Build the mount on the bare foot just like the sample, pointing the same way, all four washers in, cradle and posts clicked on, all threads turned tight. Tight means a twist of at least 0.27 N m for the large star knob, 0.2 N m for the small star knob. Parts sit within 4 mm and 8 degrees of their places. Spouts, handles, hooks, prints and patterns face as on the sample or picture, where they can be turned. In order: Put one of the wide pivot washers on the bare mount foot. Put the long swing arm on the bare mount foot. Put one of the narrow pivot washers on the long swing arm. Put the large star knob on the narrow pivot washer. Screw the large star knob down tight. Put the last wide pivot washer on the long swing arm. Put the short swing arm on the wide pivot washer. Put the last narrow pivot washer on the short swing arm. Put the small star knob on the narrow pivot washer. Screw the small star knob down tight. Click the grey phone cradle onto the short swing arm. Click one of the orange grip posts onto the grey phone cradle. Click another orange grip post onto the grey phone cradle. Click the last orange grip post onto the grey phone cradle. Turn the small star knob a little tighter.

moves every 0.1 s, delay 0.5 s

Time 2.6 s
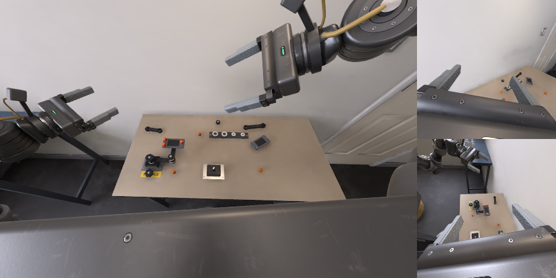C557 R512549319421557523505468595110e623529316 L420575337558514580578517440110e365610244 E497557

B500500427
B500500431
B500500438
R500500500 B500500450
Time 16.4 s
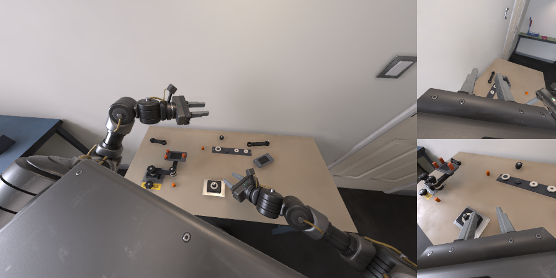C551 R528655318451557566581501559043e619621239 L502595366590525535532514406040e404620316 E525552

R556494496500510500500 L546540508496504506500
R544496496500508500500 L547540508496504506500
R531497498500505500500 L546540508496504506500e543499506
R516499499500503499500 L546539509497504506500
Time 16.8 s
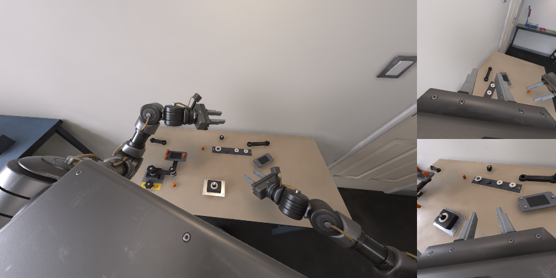C551 R552652320463557573589500546043e631614229 L520610369590533528526511404040e421625319 E525552

L546539509497503506500
L546539509497503506500
L546540509497503506500
L546539509497504506500
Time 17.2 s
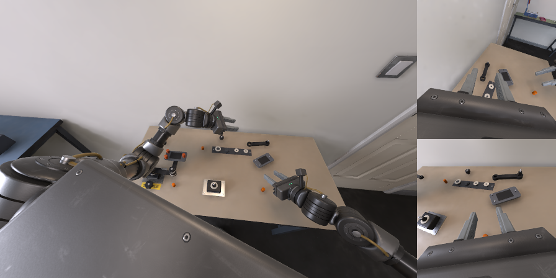C551 R575650319473557577594500533043e640605218 L540627373588542520518507402040e441626323 E525552

L546539508497504507500e546467521
L543536508497503506500e546459524
L537534509497502505500e550454521
L524529507498501504500e545462512
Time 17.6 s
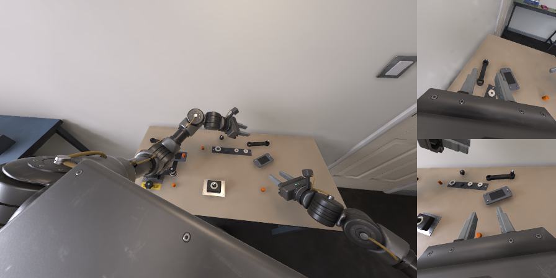C551 R577650319475558578595499531043e640604217 L556641375586549514513505401040e453623325 E525552

L513523505e536472504
L503515503e520486501
hold
L499501501500500500500
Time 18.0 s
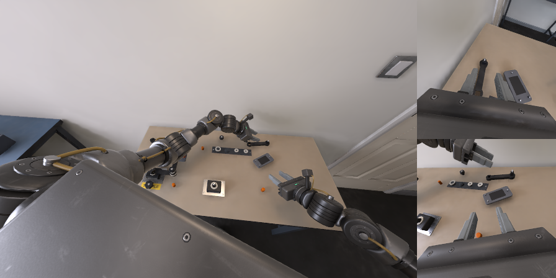C551 R577650319475558578595499531043e640605217 L576657378582557506507501400040e475608334 E525552

L500499501
hold
hold
L502507499
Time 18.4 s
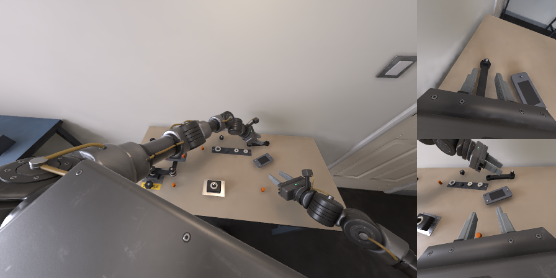C551 R577650319475558578595499531043e640605217 L580665380580559504506500400040e485600335 E525552

L503512500e527485493
L502516501e534483489
L501514503501499500500e522493489
L499513502e509503491
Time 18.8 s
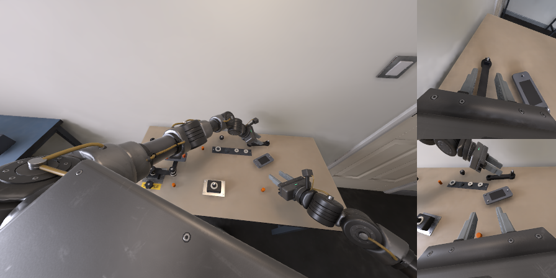C551 R577650319475558578595499531043e640604217 L581665380581559504506500400040e485600335 E525552

L499511500500500500500e502508493
hold
hold
L501501500
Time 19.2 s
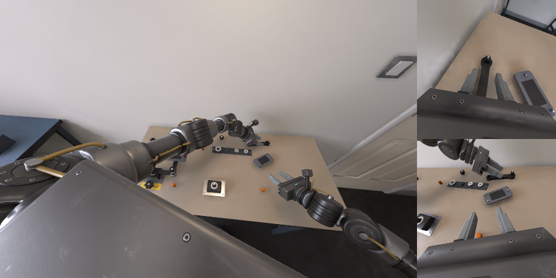C551 R577650319475558578595499531043e640604217 L581670380581559504506500400040e495595332 E525552

hold
L500501500500500500472
L499500500
hold
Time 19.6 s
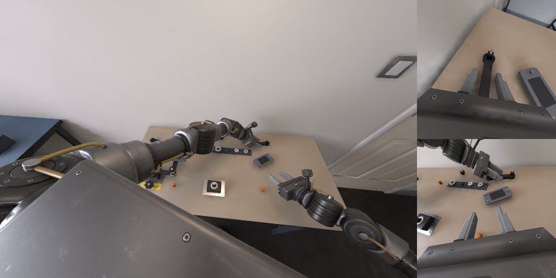C551 R577650319475558578595499531043e640604217 L581673380581559505506500400040e496597330 E525552

hold
hold
hold
hold
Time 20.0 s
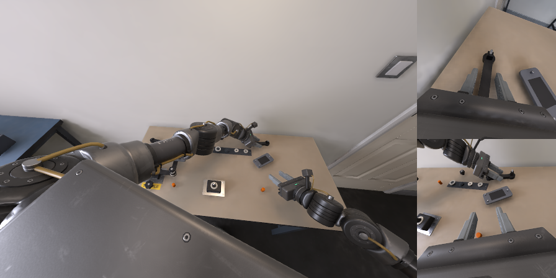C551 R577650319475558578595499531043e640604217 L581673380581559505506500400040e496597330 E525552

hold
L499494499e479501515
L498485497e460504525
L493476492e441510528
L486473485500502500500e439513522
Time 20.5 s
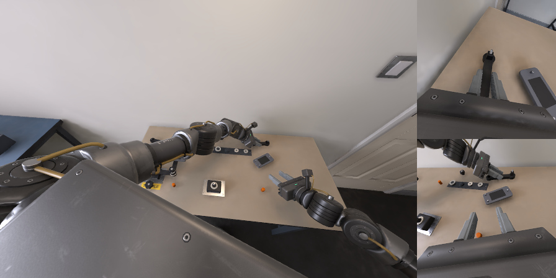C551 R577650319475558578595499531043e640604217 L581673380581559505506500400020e496597330 E525552

L476478474e435517515
L470484463500503499500e435519508
L466491455500504499500e437519501
L464492453500504499500
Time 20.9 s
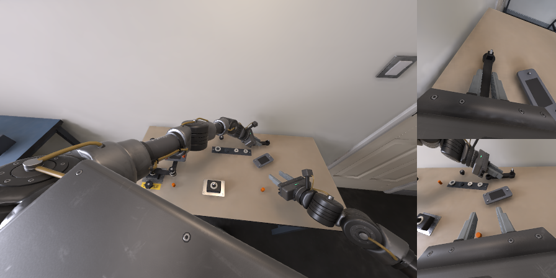C551 R577650319475558578595499531043e640604217 L581669379580559505506500400020e483599337 E525552

L464493453500504500500
L464493454499504500500
L465494453499504499500
L464493453499504499500
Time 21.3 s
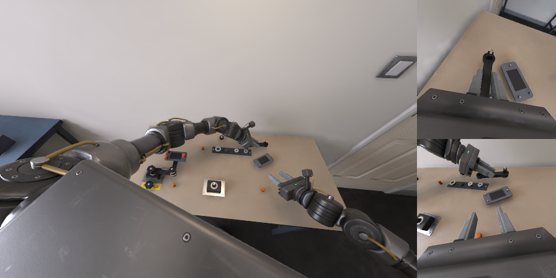C551 R577650319475558578595499531043e640605217 L572663370580560504504501400020e465604341 E525552

L464493453
L464493455500503500500
L464494454500504500500
L464494455499504500500
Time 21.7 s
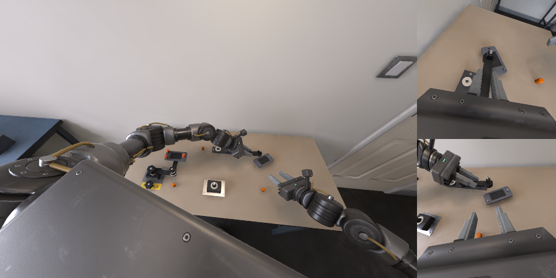C551 R577650319475558578595499531043e640605217 L558660353580560500500501400020e444609339 E525552

L464494454499503500500
L465494456500503500500
L469495461500503500500
L475497469
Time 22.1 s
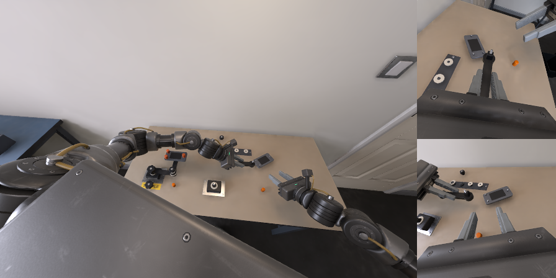C551 R577650319475558578595499531043e640605217 L542657333580559497495501400020e423611335 E525552

L484504480
L492510489500501500500
L497511497
hold
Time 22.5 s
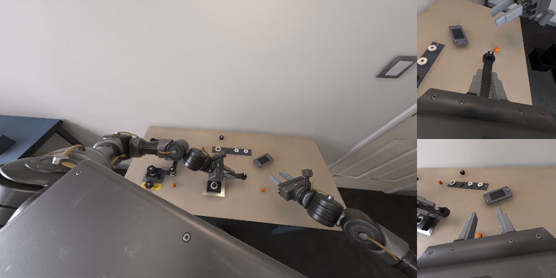C551 R577650319475558578595499531043e640605217 L529655317580560494492501400020e410611329 E525552

hold
hold
hold
L501502499499500499500
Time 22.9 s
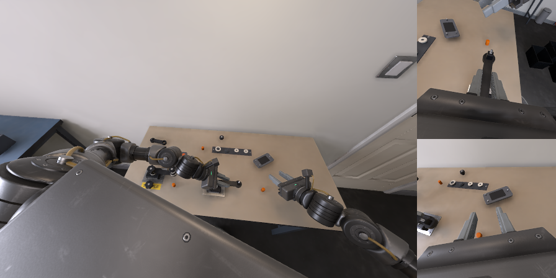C551 R577650319475558578595499531043e640605217 L524657311580560493490501400020e406612326 E525552

L501504499
L500506499
L500506500
L500506500
L500505500
L500505500
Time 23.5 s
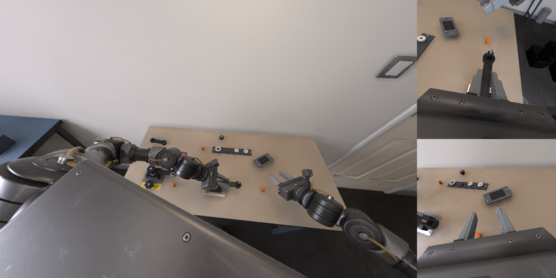C551 R577650319475558578595499531043e640605217 L524658311580559492490500400020e406613325 E525552

L500505500
L500506500
L499506500
L500506500
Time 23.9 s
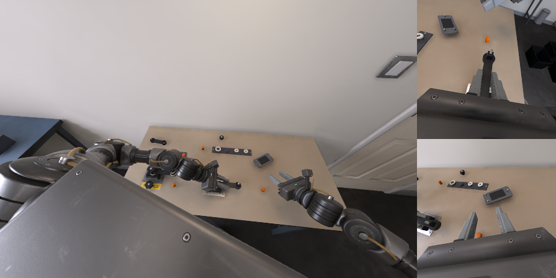C551 R577650319475558578595499531043e640605217 L525661311580559492490500400020e406614324 E525552

L500504500
L500503500
hold
hold
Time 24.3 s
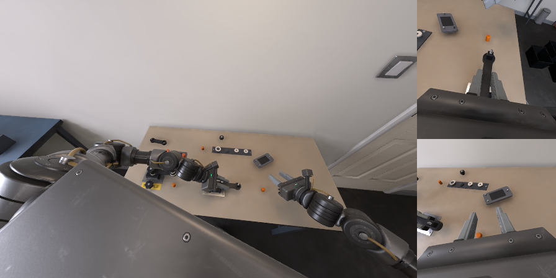C551 R577650319475558578595499531043e640605217 L525663311580559492490500400020e406615323 E525552

hold
L500499500500500500512
hold
hold
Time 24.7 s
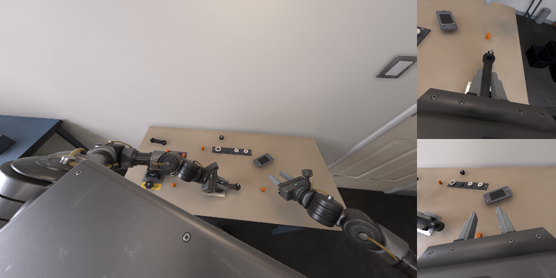C551 R577650319475558578595499531043e640605217 L525664311580559492490500400020e406615322 E525552

hold
hold
hold
R494501508500499500494 L500493501
R488503517500498500500 L499485503
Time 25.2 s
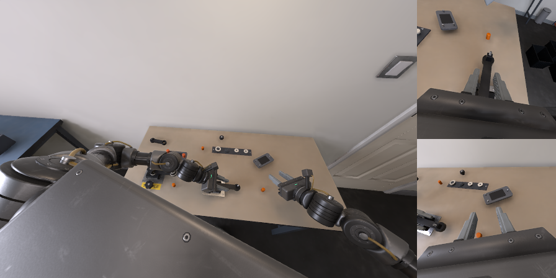C551 R577650319475558578595499531043e640605217 L525664311580559492490500400032e406615322 E525552

R478505531500497500500 L496477514500498499500
R472507541500496500500 L491475526500497499500
R467508547500495501500 L488474538500496499500
R465509550500495501500 L485475544500496500500
R464509551500494500500 L484475547500495500500
R464509550500494500500 L483475546500495499500
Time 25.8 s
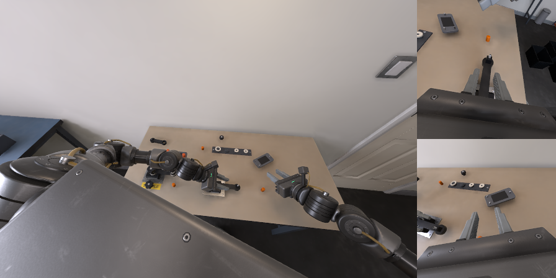C551 R573651325473557577594499533037e637607224 L524660313581559493491500400032e405613324 E525552

R465509551500495500500 L481475546500495499500
R465509549500495500500 L479475545500495499500
R469509544500495500500 L479476542500495499500
R474508537500496500500 L481478537500496500500
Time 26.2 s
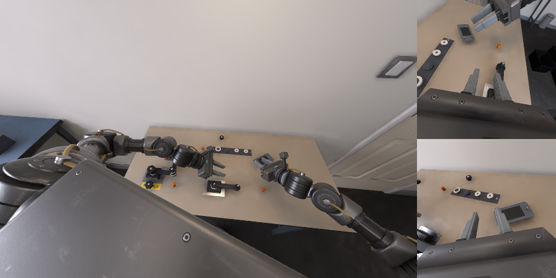C551 R560654343467557575592500540037e627612242 L519650328581558497497500400032e400603330 E525552

R484512524 L486482528500497500500
R492514512500499500500 L490488519500498500500
R498512503 L495493510
hold
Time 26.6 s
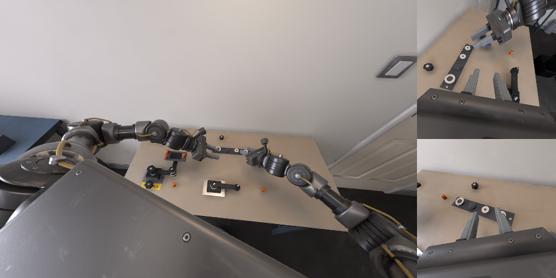C551 R549657360462557573589500546037e616613257 L512642343582557502503500400032e395595332 E525552

hold
hold
hold
hold
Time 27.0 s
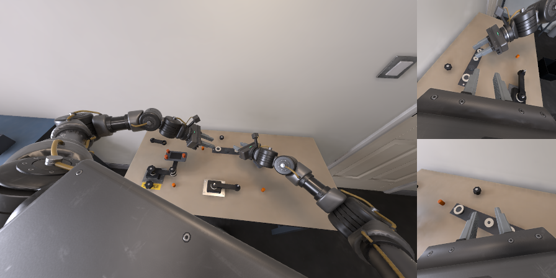C551 R543662368460557572587500549037e607612266 L507635353582557505506500400032e391588333 E525552

R500506500
R500512499
R499517499500500499500
R500516499
R500514499
R500511499
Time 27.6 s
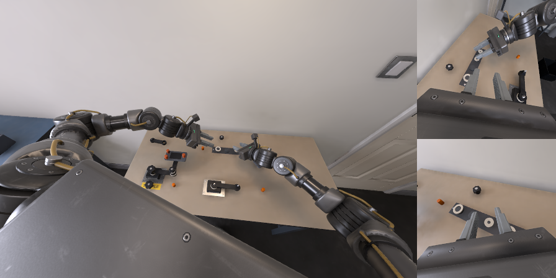C551 R543663369460557572587500548037e606613267 L507635354582557505507500400032e390588333 E525552

R500506500 L500500500
hold
hold
R500500500499500500482
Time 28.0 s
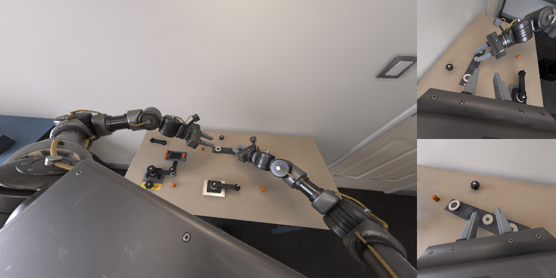C551 R542669368461558572587500548037e603615266 L507635354582557505507500400032e390588333 E525552

hold
R500500500500500500500
hold
hold
hold
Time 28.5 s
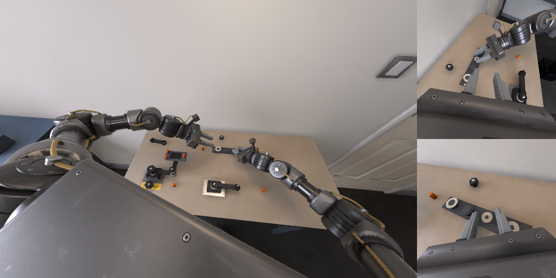C551 R542671368461557572587499548037e603615266 L507635354582557505507500400032e390588333 E525552

R500500500500500500495
hold
hold
R500492500
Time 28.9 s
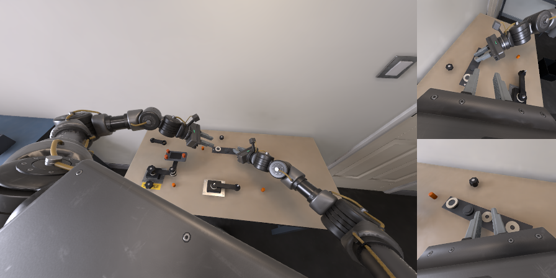C551 R542671368461558572587500549023e603615266 L507635354582557505507500400032e390588333 E525552

R500486498
R496483493
R490487484
R481489472
R475491462
R470491455
R470490453
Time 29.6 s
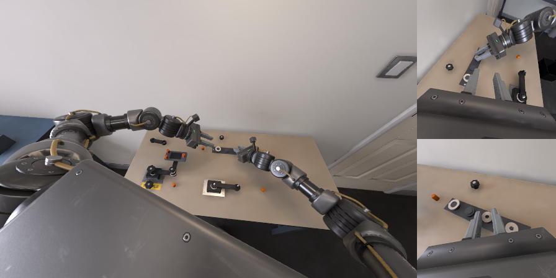C551 R542667367461558572588499548023e605614266 L507635354582557505507500400032e390588333 E525552

R469490452
R469490452
R469490452
R469490452
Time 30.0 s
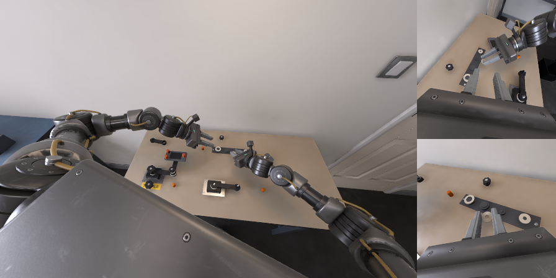C551 R534663355461558572588499548023e607618259 L507635354582557505507500400032e390588333 E525552

R469491453
R470491454
R474493461
R480497470
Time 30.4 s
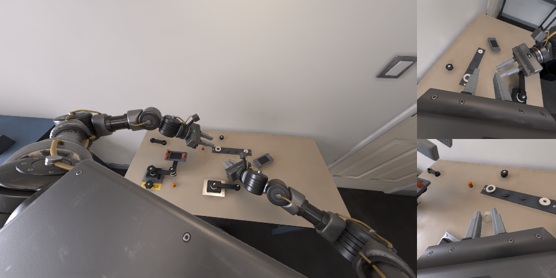C551 R522659336461558572588499548023e607623251 L507635354582557505507500400032e390588333 E525552

R488504481
R495510491
R499509497
R500505500
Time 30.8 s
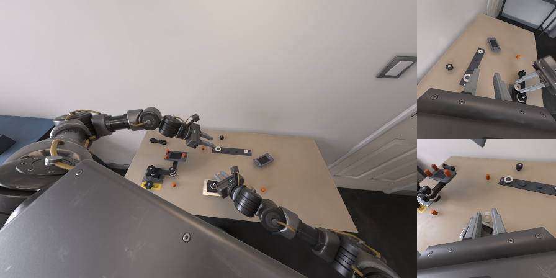C551 R511656319461558571587500549023e602630244 L507635354582557505507500400032e390588333 E525552

hold
hold
hold
R500500500
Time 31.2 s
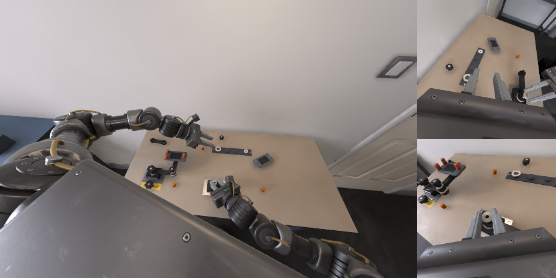C551 R508658314461558572587500549023e599633241 L507635354582557505507500400032e390588333 E525552

R499502499
R499504499
R499505499
R500505500
R500505500
R501505500
